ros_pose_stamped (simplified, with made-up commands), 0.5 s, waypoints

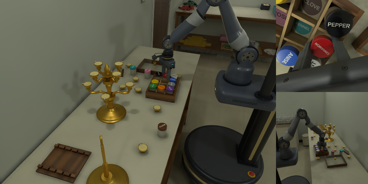R 488 44 67, 0 -1 -100, 71 -71 0, 41. Base. Camera 321 1194 729, 24 -79 -57, -96 -30 0
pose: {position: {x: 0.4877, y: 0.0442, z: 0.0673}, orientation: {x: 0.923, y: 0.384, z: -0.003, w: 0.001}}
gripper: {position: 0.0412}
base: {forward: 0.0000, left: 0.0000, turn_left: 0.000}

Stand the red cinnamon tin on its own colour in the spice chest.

pose: {position: {x: 0.4876, y: 0.0440, z: 0.0661}, orientation: {x: 0.925, y: 0.380, z: -0.001, w: 0.000}}
gripper: {position: 0.0567}
base: {forward: 0.0000, left: -0.0006, turn_left: 0.000}
